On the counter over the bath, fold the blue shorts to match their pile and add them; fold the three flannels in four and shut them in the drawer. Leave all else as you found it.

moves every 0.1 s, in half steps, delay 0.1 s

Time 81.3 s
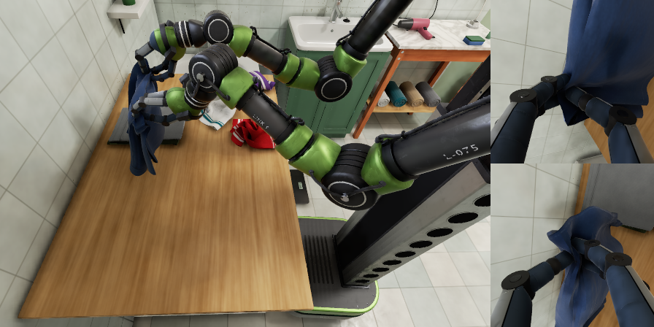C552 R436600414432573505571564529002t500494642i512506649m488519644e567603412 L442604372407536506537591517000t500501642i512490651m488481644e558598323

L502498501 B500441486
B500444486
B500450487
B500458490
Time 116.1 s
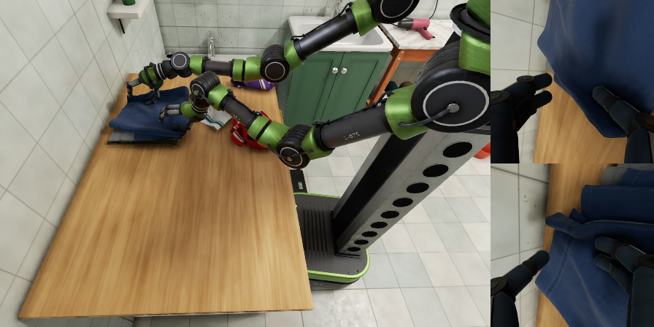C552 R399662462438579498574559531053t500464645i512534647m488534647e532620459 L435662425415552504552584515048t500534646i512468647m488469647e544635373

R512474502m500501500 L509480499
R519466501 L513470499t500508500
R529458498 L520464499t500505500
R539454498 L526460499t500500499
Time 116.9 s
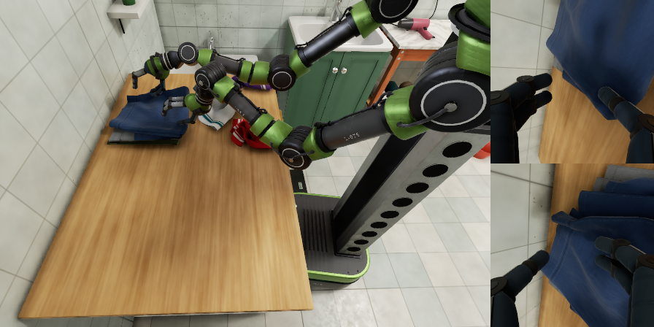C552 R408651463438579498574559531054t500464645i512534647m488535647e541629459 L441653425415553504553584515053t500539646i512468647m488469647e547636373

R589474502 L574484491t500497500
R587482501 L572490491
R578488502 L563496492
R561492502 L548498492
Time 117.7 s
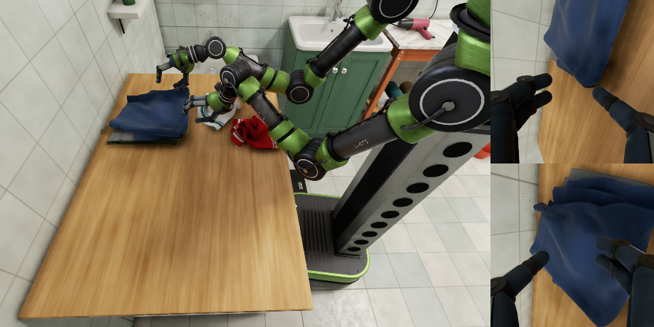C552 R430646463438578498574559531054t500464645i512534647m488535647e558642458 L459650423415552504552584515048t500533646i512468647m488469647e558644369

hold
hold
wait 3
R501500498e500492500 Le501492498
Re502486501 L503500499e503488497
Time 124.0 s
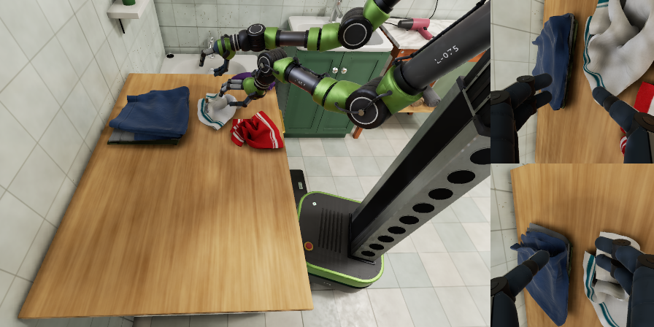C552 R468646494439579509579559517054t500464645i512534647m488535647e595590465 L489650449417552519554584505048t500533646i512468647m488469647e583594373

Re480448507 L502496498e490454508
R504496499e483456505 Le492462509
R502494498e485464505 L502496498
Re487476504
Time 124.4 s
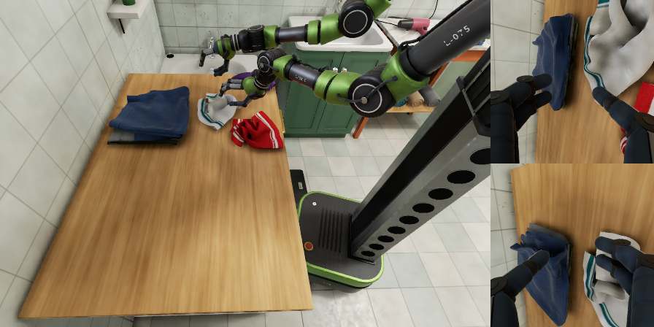C552 R468646494439579509579559517054t500464645i512534647m488535647e593581466 L489650449417552519554584505048t500533646i512468647m488469647e582586374

hold
hold
hold
hold
R513496496t500507500i500492500m500492500 L505498493503496496500t500494500i500505500m500505500
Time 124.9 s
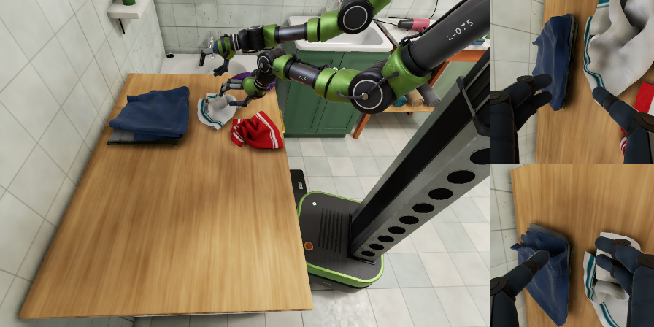C552 R467646494439579509579559517054t500464645i512534647m488535647e591579467 L489650449417553519554584505048t500533646i512468647m488469647e581584374

R525496497t500502500i500498500m500498500 L510496490505492493500
R537498497498498498500t500510499i500493499m500492499 L513496486510490492500t500494500i500505500m500505500
R542496496t500505500i500495500m500495500 L515496485510488490500t500497499
R546496494496498497500m500495500 L518498481512486488500t500492498i500506499m500506499
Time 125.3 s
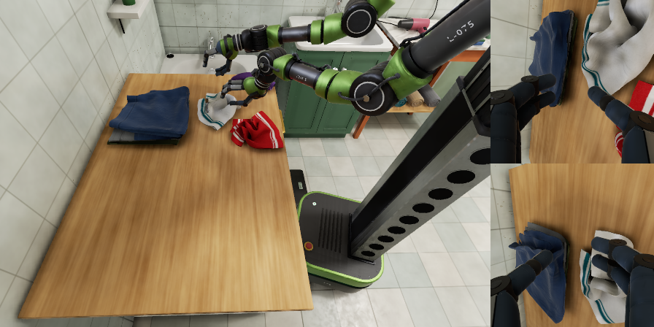C552 R471646494439579509579559518042t500471645i512529646m488529646e595581466 L490650447418555517557581511037t500527646i512473647m488473647e582584373

R550496495i500499500m500499500 L518498479513484486500t500497499i500502499m500502499
R554498496496498497500t500509498i500493498m500493498 L521498477513482486500t500501500i500501500m500501500
R558500495496498497500t500503500i500498500m500497500 L521500475513480484500t500503501
R562500493496498497500t500505499i500495499m500495499 L523498476515478483500
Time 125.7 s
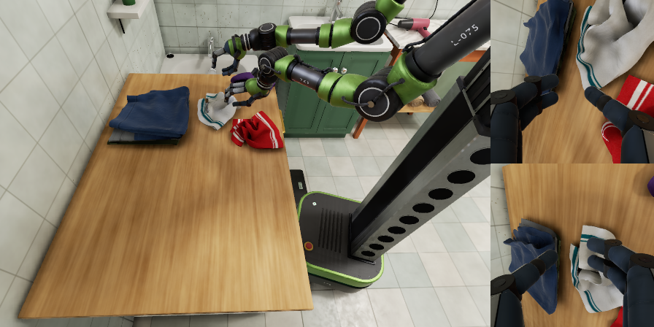C552 R480646493440580507580558517030t500476644i512524646m488524646e603585464 L493650444422560514562575522031t500524645i512476646m488476646e584586370

R566500494496498497500t500498501i500502501m500502501 L525498474517476483500
R571500493496498497500t500498501i500501501m500501501 L528500473517474483500
R572502493496498497500 L528498471516474481500
R577504492495498495500 L530500471516472481500
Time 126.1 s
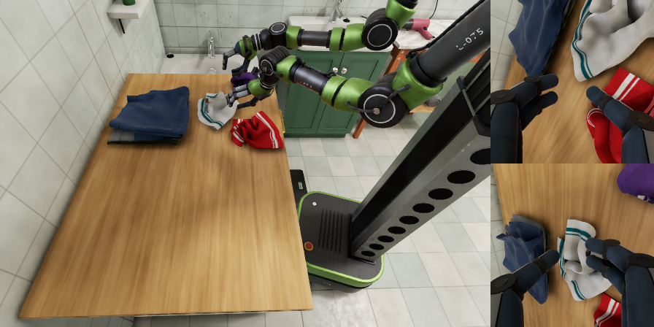C552 R491646492442581504580557517031t500476645i512524647m488524647e614589461 L497650440427567509565566538033t500525645i512476646m488476646e586587367

R579504492 L530500469518470479500
R581504493495500495500 L532502469518468479500
R583506491 L533502467518468479500
R585506491494500497500 L534502470518466479500
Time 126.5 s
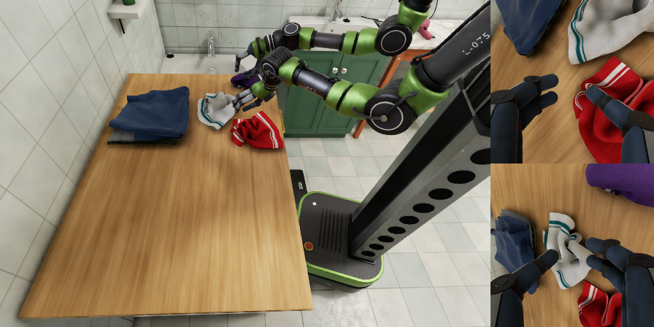C552 R504647491444583501582555516032t500475645i512524647m488524647e625591457 L503651435435576504564553556033t500525645i512476646m488476646e589589363

R589508490494500497500 L536504468518466479500
R589510490497500495500 L536502470518466479500
R590512488497500495500 L538504469519466477500
R589512490497502495500 L538504470519464477500
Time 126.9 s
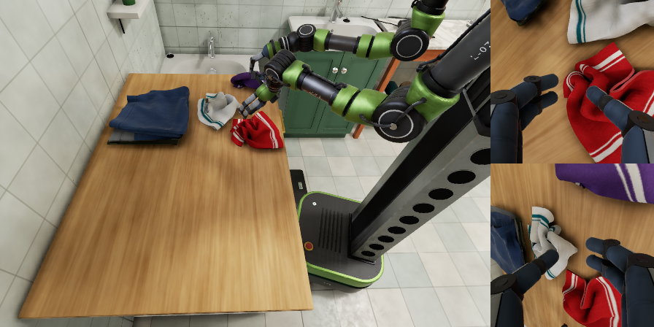C552 R519649489445584499583554514032t500475645i512524647m488524647e637592452 L509652429445583500557538573033t500525645i512476646m488476646e592590359

R589514490 L538506470519464477500
R594518489499504496500 L538504472518464479500
R596526487499504496500 L540508473516466479500
R598534488497504495500 L539508477516466479500
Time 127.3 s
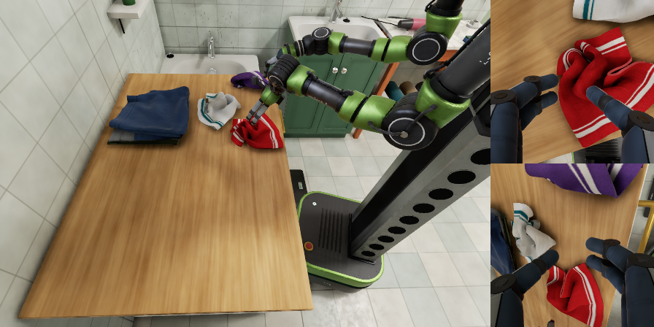C552 R535652487447585499584552512032t500475645i512524647m488524647e647592445 L515653424457590499544522587033t500525645i512476646m488476646e597591354

R596542489496504497500 L537512476514466478500
R589550490496506497500 L535512478514466478500
R581556489 L537514478512466478500
R567560490498506498500 L537514478510468479500
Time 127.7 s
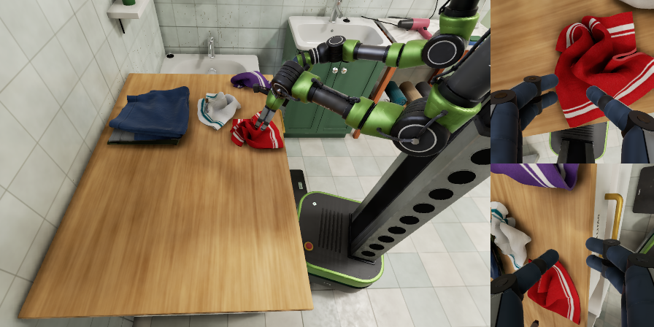C552 R551659485449586499585551509032t500475645i512524647m488524647e655589437 L522655421469595499527510596033t500525645i512476646m488476646e600592350

R555560490498504498500 L536514480510468481500
R536560491498504498500 L534516482508470481500
R524560492498504500500 L532516484508470481500
R513562494498504502500 L531516485505472483500
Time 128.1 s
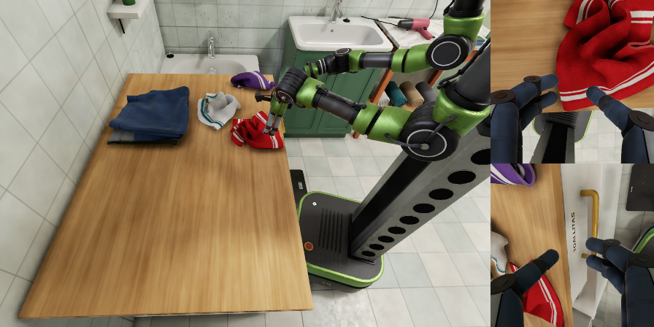C552 R559670484450586499586550506032t500475645i512524647m488524647e657588433 L528658417481598500509502600033t500525645i512476646m488476646e604592347

R511562496497504504500 L531516485505474483500
R507562497499502506500 L528516489503476484500
R507560497499502508500 L527516489503478484500
R505558495499502508500 L524514490500480488500
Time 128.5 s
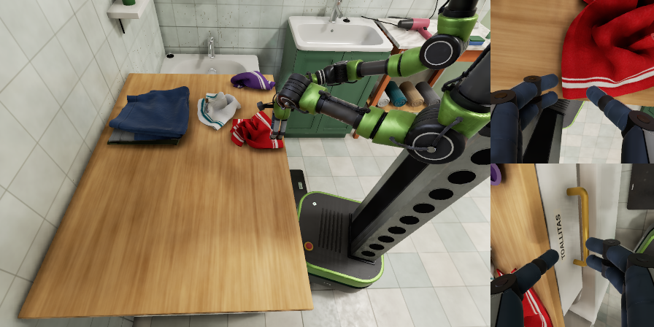C552 R561681483447585499585553504032t500475645i512524647m488524647e653590435 L533661415491600500494499600033t500525645i512476646m488476646e606592345

R505554497499502508500 L522512492502482488500
R503548496499502506500 L520510493502484490500
R502540498499502506500 L517508495501486492500
R502526498 L511504496499490494500
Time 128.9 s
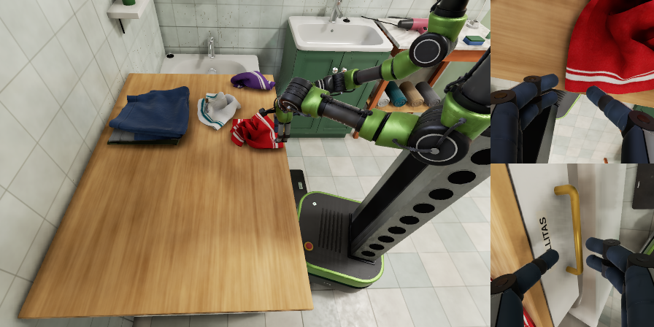C552 R561690483444583499583556502032t500475645i512524647m488524647e648591440 L536663414498600500483499599033t500525645i512476646m488476646e608592344

L507502497
hold
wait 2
R498504500
R496508499
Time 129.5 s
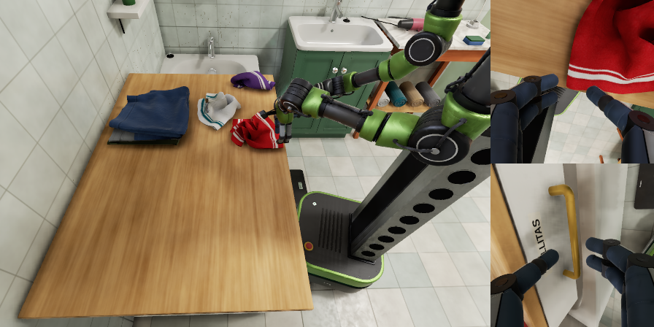C552 R561693483443582499582557502032t500475645i512524647m488524647e646591443 L537664414500600500480500598033t500525645i512476646m488476646e608592344

R490516500
R488522498
R484526499
R482530499
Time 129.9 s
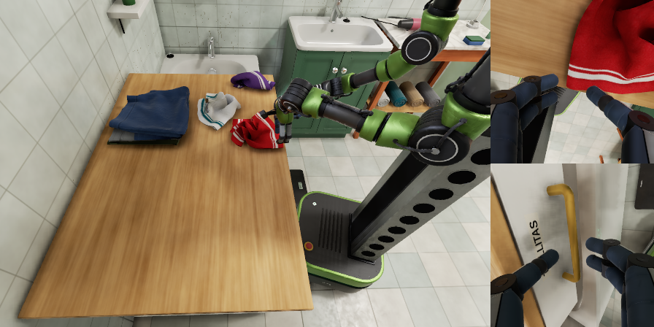C552 R559695483443582499582557502032t500475645i512524647m488524647e643592445 L537664414500600500480500598033t500525645i512476646m488476646e608592344

R480532498
R480534498
R482532499
R484528499
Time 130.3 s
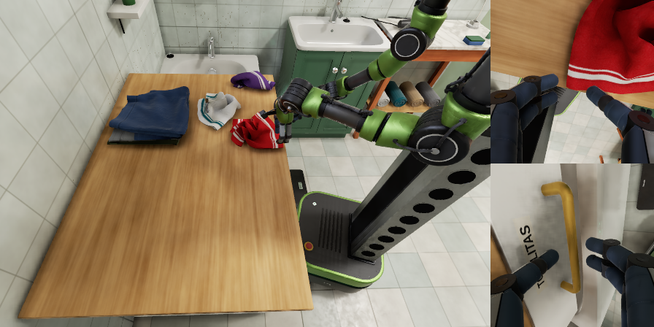C552 R556701482442582498582558502032t500475645i512524647m488524647e636592452 L537664414500600500480500598033t500525645i512476646m488476646e608592344

R486522497
R490516498
hold
hold
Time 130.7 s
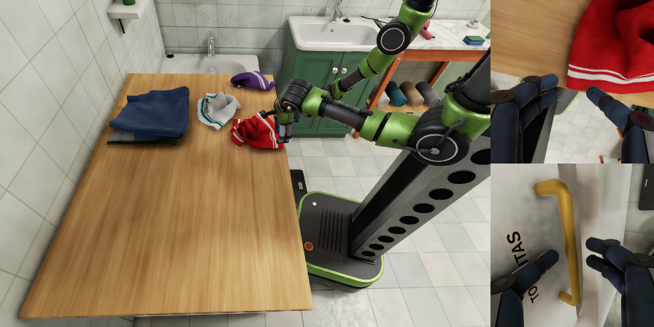C552 R553705482442582499582558502032t500475645i512524647m488524647e627591460 L537664414500600500480500598033t500525645i512476646m488476646e608592344

hold
R502500498
hold
hold
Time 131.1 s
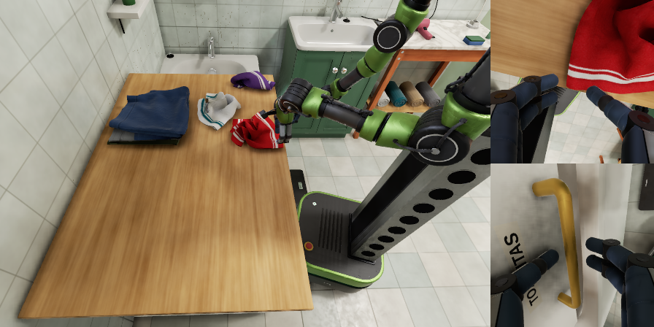C552 R553706482443582498582557502032t500475645i512524647m488524647e626591461 L537664414500600500480500598033t500525645i512476646m488476646e608592344

hold
Rt500505500i500494500m500494500
hold
Rt500505500i500494500m500494500
Rt500505500i500494500m500494500
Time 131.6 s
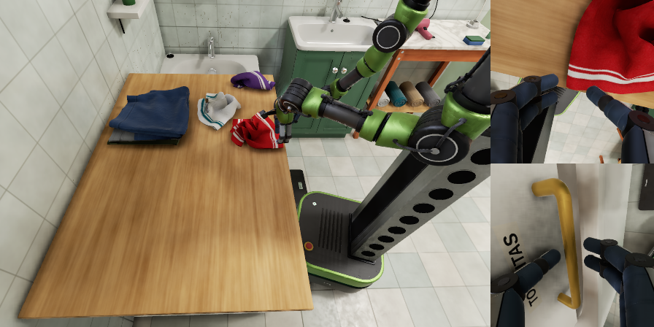C552 R553706482443582498582557502025t500479645i512520647m488520647e625591462 L537664414500600500480500598033t500525645i512476646m488476646e608592344

Rt500505500i500494500m500494500
Rt500505500i500494500m500494500
Rt500501500i500494500m500494500
Rt500499500i500494500m500494500
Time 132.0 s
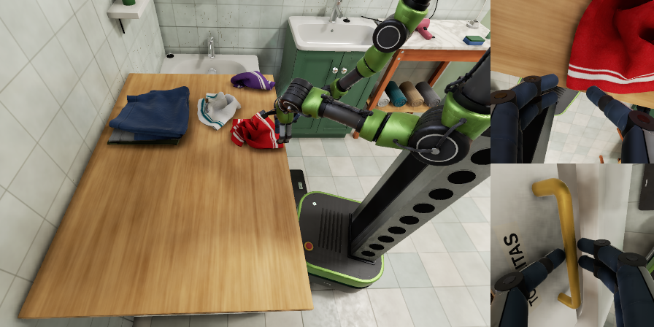C552 R553706483443582498582557502013t500483646i512514647m488513647e625591462 L537664414500600500480500598033t500525645i512476646m488476646e608592344

Ri500494500m500499500
Rt500507498i500496498m500496498
Rt500516493i500491495m500490495
Rt500524489i500485492m500483492
Rt500523488i500483491m500482491
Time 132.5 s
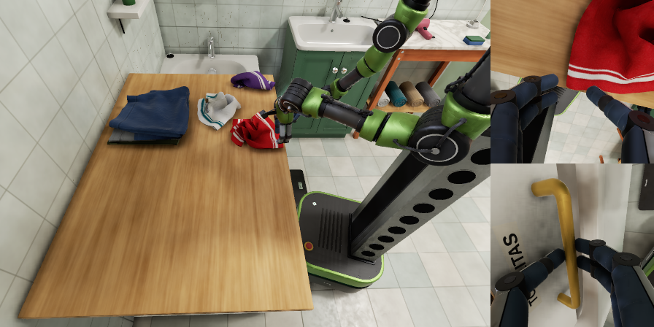C552 R553706482443582498582557502009t500484645i512510647m488510647e625591462 L537664414500600500480500598033t500525645i512476646m488476646e608592344

Rt500522489
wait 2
R506496499502498500500
R510496500502498498500
R516498499
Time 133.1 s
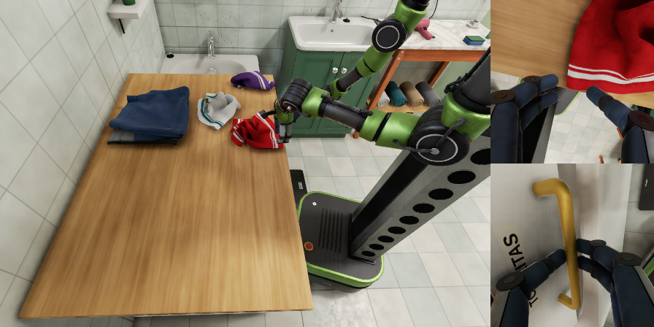C552 R553706482443582498582557502007t500486645i512510646m488510647e625591462 L537664414500600500480500598033t500525645i512476646m488476646e608592344

R522498500501500496500
R531498500499500494500
R539496499500500492500 L504498499
R547496501500502492500
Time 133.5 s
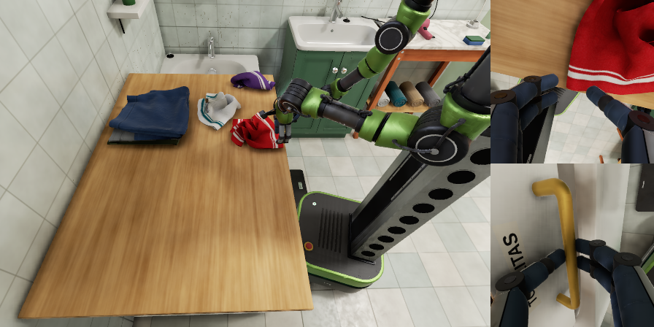C552 R554706483444583498583556503008t500485645i512510646m488509646e628591459 L537664413500600500480500598033t500525645i512476646m488476646e608592344

R551496501500502490500
R551496501500502490500
R549496501502500488500
R549496501502500488500
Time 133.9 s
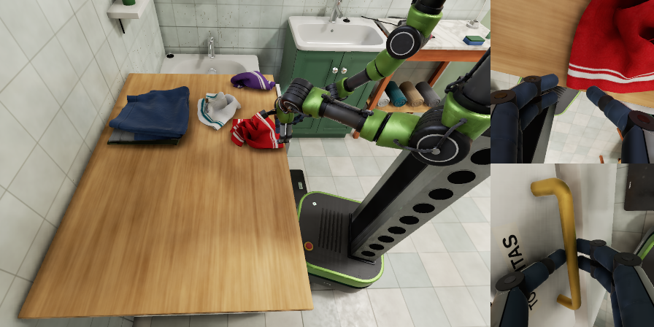C552 R562706483449586498586551502007t500486644i512510646m488510647e636592453 L538663414500600500480500598033t500525645i512476646m488476646e608592344

R553496502501500486500
R557496502501500486500
R559496501501500486500
R559496501501500486500t500520491i500482491m500481491
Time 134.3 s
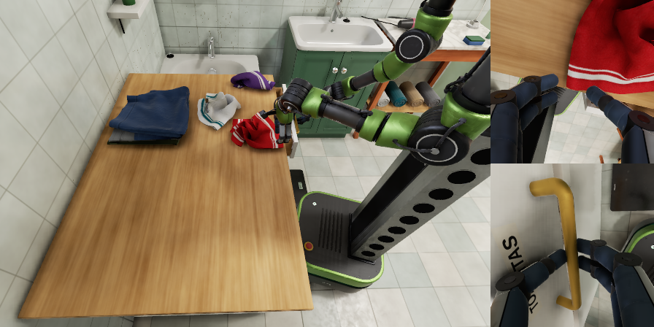C552 R570706483456590499590544503007t500486644i512510647m488510647e642592447 L537664414500600500480500598033t500525645i512476646m488476646e608592344

R557496500501500486500
R557498500501500484500
R555498502501500484500
R555500502501500482500
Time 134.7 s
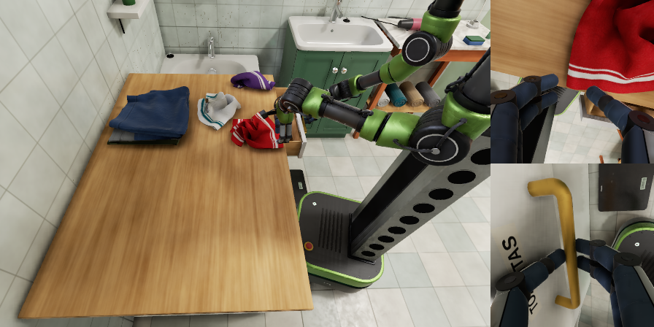C552 R580705483461592499592539503008t500485645i512509646m488509647e644591441 L538664414500600500480500598033t500525645i512476646m488476646e608592344

R553500502501500482500t500523489i500484492m500484492
R549502501501500482500
R545502500501500484500t500526487i500488494m500487493
R543504500501500484500
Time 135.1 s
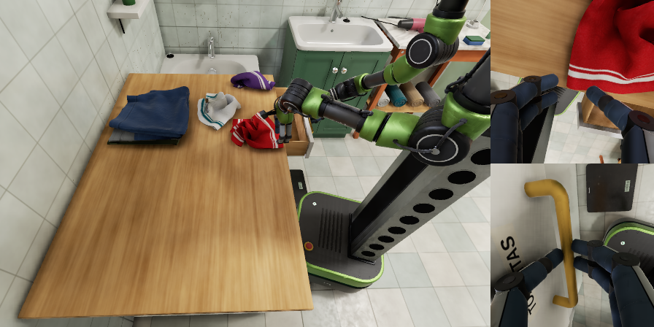C552 R588705484467594499594533503008t500481647i512506645m488507646e645591435 L537664413500600500480500598033t500525645i512476646m488476646e608592344

R538504501501500484500i500491496m500490495
R533504500501500484500
R529506499501500484500
R522506500501500484500i500493497
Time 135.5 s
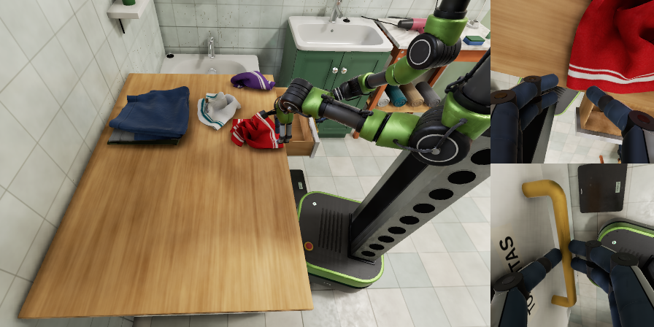C552 R594705484470596500595530503008t500480647i512504644m488504644e644590432 L537664413500600500480500598033t500525645i512476646m488476646e608592344

R518506499t500529485m500493497
Rt500530485
Ri500495498
hold
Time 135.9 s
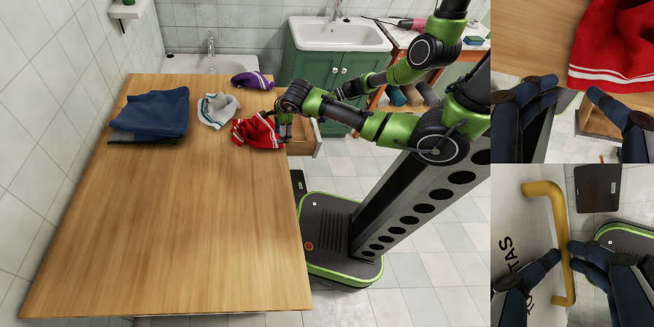C552 R597704484472596500596528503007t500479647i512503644m488503644e643590431 L537664413500600500480500598033t500525645i512476646m488476646e608592344

Rm500495498
Ri500496498
Rt500531484
R508508500499500494500
R510508500499498508500
R514508499499498518500m500495498
R514508501499500526500
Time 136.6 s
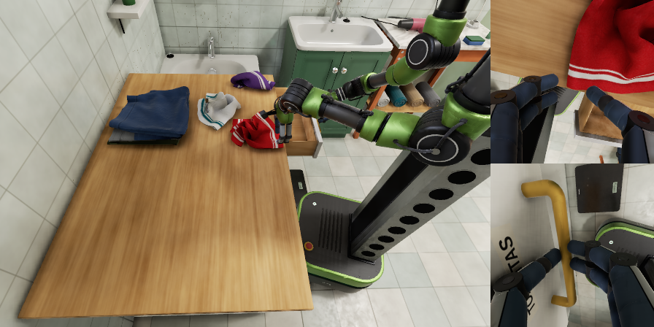C552 R598705484469595500595531503007t500480647i512504644m488504644e641590431 L537664413500600500480500598033t500525645i512476646m488476646e608592344

R510508500500500524500i500494498
R506508499i500493498m500491497
hold
hold
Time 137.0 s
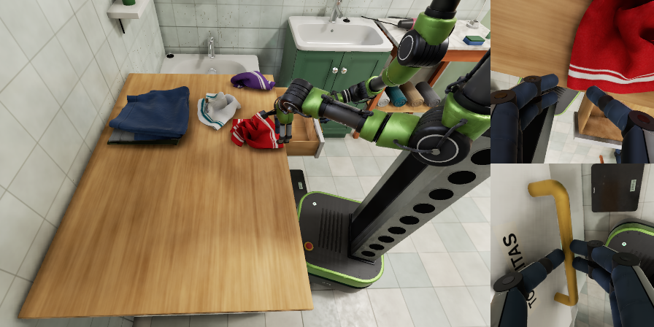C552 R599705484456590499590544503006t500483645i512506644m488506645e637591437 L537664413500600500480500598033t500525645i512476646m488476646e608592344

hold
hold
R504508499
R510508500
R514508499
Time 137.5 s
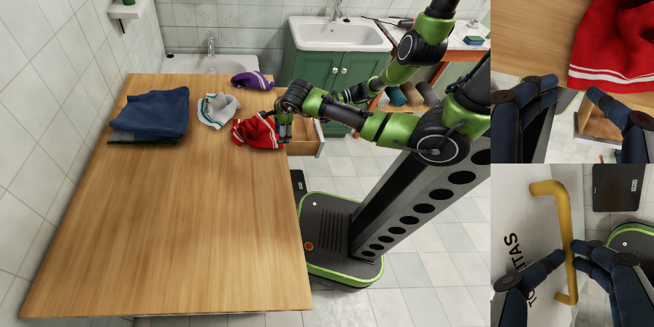C552 R599704484456590499590544503006t500484644i512506645m488506645e637591437 L537664413500600500480500598033t500525645i512476646m488476646e608592344

R514508499
R514508499t500523489i500494498m500493497
R514508499t500519492i500498500m500496499
R516510499t500514494i500501501m500499500
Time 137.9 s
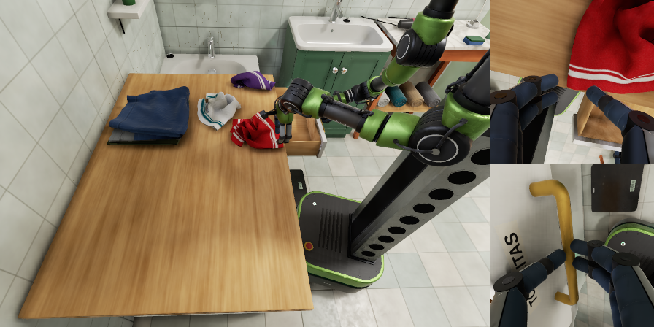C552 R602704484456590499590544503005t500484644i512506645m488507645e636591437 L537664413500600500480500598033t500525645i512476646m488476646e608592344

R516508499t500510497i500502501m500500501
R514508499t500507498m500501501
R514508501
R514508501t500508498m500498499
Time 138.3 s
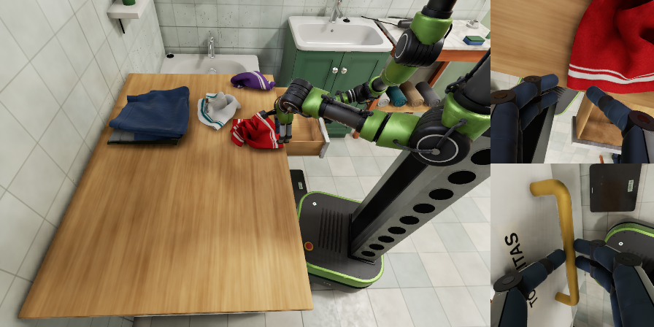C552 R604704484456590499590544503008t500484644i512510646m488510647e635591437 L537664413500600500480500598033t500525645i512476646m488476646e608592344

R516508499t500509498i500498500m500497499
R516506499
R514506499t500511497i500497499m500496499
R514508501m500496498
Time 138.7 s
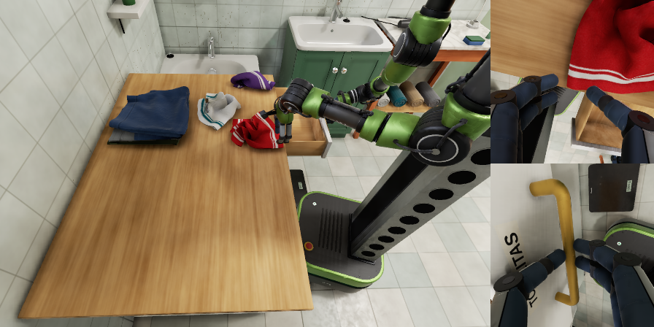C552 R607704484456590499590544503008t500484645i512509647m488510647e634591438 L537664413500600500480500598033t500525645i512476646m488476646e608592344

R514508501t500512496i500496498m500495498
R516508501t500513496m500494498
R516508501t500513495i500495498m500494498
R516508501t500514495i500494498m500493497
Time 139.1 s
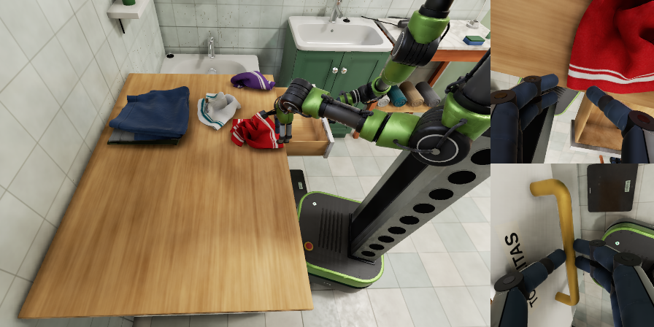C552 R609704484456590499590544503008t500485644i512509646m488509647e634591439 L537664413500600500480500598033t500525645i512476646m488476646e608592344

R516508501t500515495
R516508501t500515494i500493497m500492496
R516508501
R516508501t500517493i500492497m500491496
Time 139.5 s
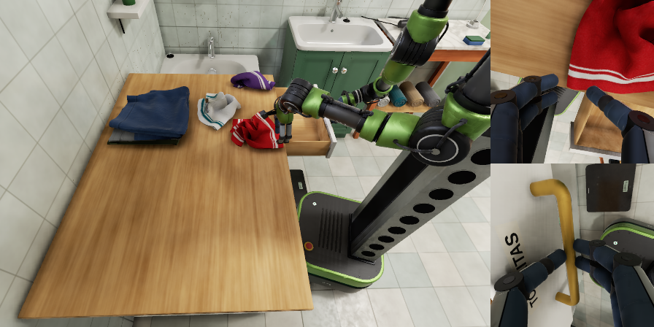C552 R612704484456590499590544503007t500485644i512509646m488509646e633591440 L537664413500600500480500598033t500525645i512476646m488476646e608592344

R514506501
R514506501t500518493i500490496m500489496
R514508501
R516508501t500519492i500489496m500488495
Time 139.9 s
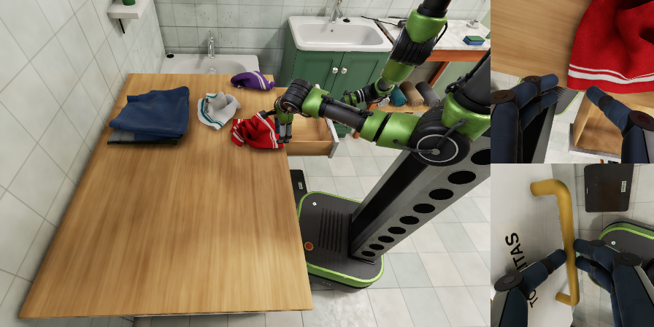C552 R614704484456590499590544503007t500485644i512509646m488509646e633592441 L537664413500600500480500598033t500525645i512476646m488476646e608592344

R516508501
R516506501t500520491i500488495m500487494
R516506501t500521491m500486494
R516508501t500522490i500487494
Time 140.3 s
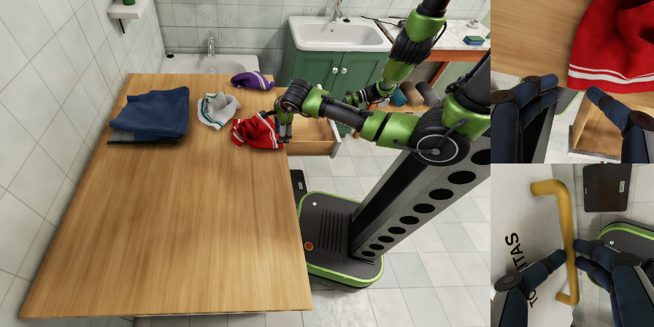C552 R617704484456590499590544503007t500485644i512509646m488509646e633592443 L537664413500600500480500598033t500525645i512476646m488476646e608592344

R512508500i500486494m500485493
hold
hold
hold
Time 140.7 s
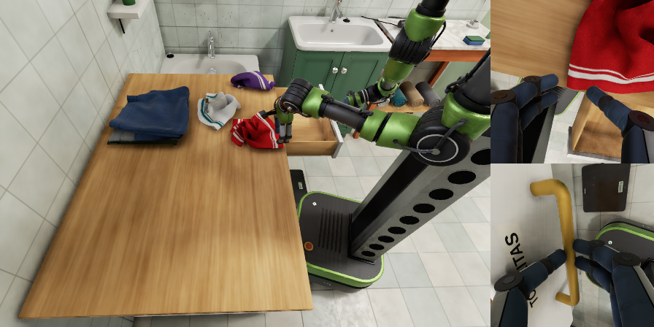C552 R619704484456590499590544503006t500485644i512509646m488509646e633592444 L537664413500600500480500598033t500525645i512476646m488476646e608592344

R500504500t500519492i500488495m500487495
Rt500508497i500495498m500495498
R500502500t500499500i500501500m500501500
R500500500t500498500i500502500m500502500
R502498500t500497500i500503500m500503500
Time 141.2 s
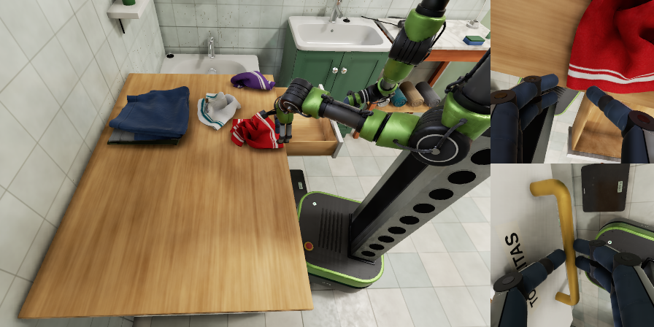C552 R619704484456590499590544503009t500484644i512510646m488510647e633592443 L538664414500600500480500598033t500525645i512476646m488476646e608592344

R502496500t500497500i500504500m500504500
R507486505500500498500t500491501i500511500m500511500
R510472510499500496500
R511456516500498492500t500496501i500508500
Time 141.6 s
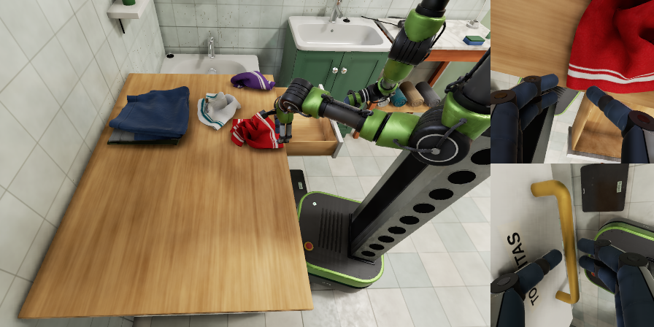C552 R619703485457590499590543503023t500477645i512517646m488517647e632592442 L537663414500600500480500598033t500525645i512476646m488476646e608592344

R507446518502496490500t500501500
R504436523504494489500t500502500
R500432524505492487500m500501500
R491432529505488483500
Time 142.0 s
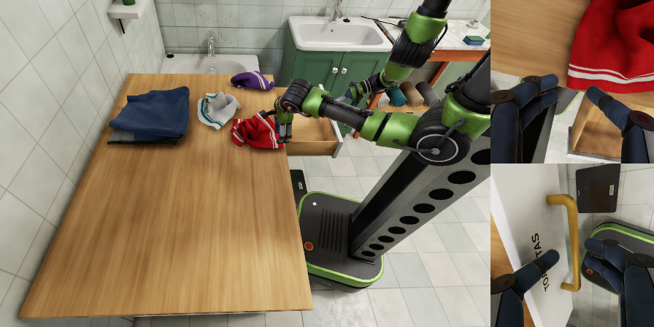C552 R620694488463593499593537505029t500476645i512522646m488522647e629590435 L537664414500600500480500598033t500525645i512476646m488476646e608592344

R482434529506486481500
R476438532506484479500
R470440531506482479500
R465444526506480479500
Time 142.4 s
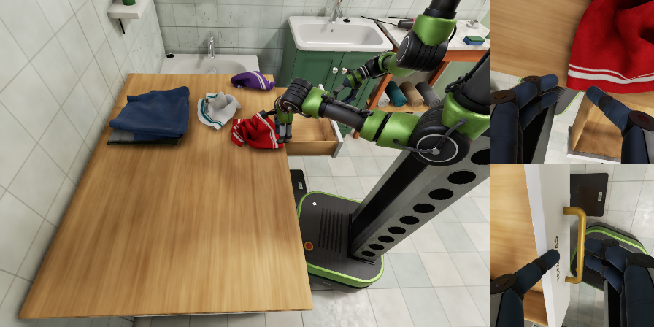C552 R618683494475597499596525514029t500477645i512522646m488523647e631589426 L537664413500600500480500598033t500525645i512476646m488476646e608592344

R459446521506476479500
R453448512505474483500
R445452500507470485500
R437454488504468489500
